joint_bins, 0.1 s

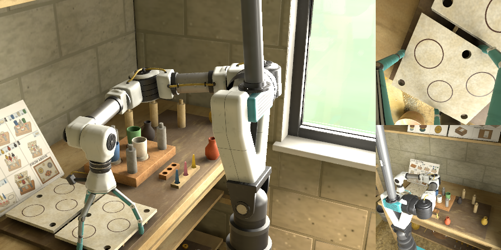R joints 90 -11 -95 85 -96 80 7, 350 275 18, 1 10 -100, -1 -100 -10, 175, tips 0 -98 194, 100 53 187, -100 52 187. Torso joints 289. Base. Camera -429 1189 887, 43 -80 -41, -88 -47 -2

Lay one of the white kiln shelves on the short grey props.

128 128 128 129 128 128 128 255 128 128 128 127 129 128 129 129 128 128 128 128 128
